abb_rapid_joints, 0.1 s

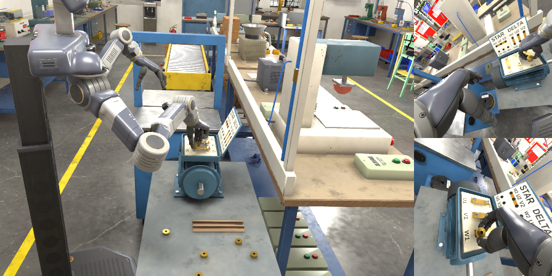R joints 55 65 -88 106 59 -63 12, 479 -131 994, -1 -1 -100, 78 62 -2, 18, tips 13 31 124, 23 64 125, 6 63 124, -10 41 56, -22 42 51. L joints -89 81 51 130 -85 -96 -36, 351 87 1182, 0 0 -100, -100 0 0, 96, tips 15 12 123, 21 -106 124, 4 -106 125, -13 -107 122, -28 -104 102. Torso joints 660. Base. Camera 10 -1350 1631, 36 83 -42, 93 -37 5
T_ROB_R: MoveAbsJ [55.0,65.0,-88.2,106.1,59.2,-62.8,11.6], vmax, fine, tool0;
T_ROB_R: g_MoveTo 17.9;
T_ROB_R: Set_thumb [13.0,30.9,123.5];
T_ROB_R: Set_index [23.0,64.3,124.7];
T_ROB_R: Set_middle [6.1,63.3,124.0];
T_ROB_R: Set_ring [-9.9,41.4,56.3];
T_ROB_R: Set_little [-21.7,41.7,51.1];
T_ROB_L: MoveAbsJ [-88.5,81.4,50.8,130.0,-85.2,-96.3,-35.6], vmax, fine, tool0;
T_ROB_L: g_MoveTo 96.0;
T_ROB_L: Set_thumb [15.0,12.0,123.1];
T_ROB_L: Set_index [21.1,-105.6,124.2];
T_ROB_L: Set_middle [4.0,-106.2,125.3];
T_ROB_L: Set_ring [-12.6,-106.9,121.5];
T_ROB_L: Set_little [-28.2,-104.4,102.2];
Set_torso [660.1];
Set_base [0.0,0.0,0.0];

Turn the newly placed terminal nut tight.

T_ROB_R: MoveAbsJ [50.5,60.5,-88.2,111.5,37.9,-74.9,43.8], vmax, fine, tool0;
T_ROB_R: g_MoveTo 2.9;
T_ROB_R: Set_thumb [17.9,50.4,117.0];
T_ROB_R: Set_index [22.3,54.5,122.0];
T_ROB_R: Set_middle [5.6,55.4,121.0];
T_ROB_R: Set_ring [-10.5,41.9,56.3];
T_ROB_R: Set_little [-21.3,41.3,51.6];
T_ROB_L: MoveAbsJ [-88.4,81.5,50.9,130.1,-85.2,-96.3,-35.8], vmax, fine, tool0;
Set_base [0.0,0.1,0.0];
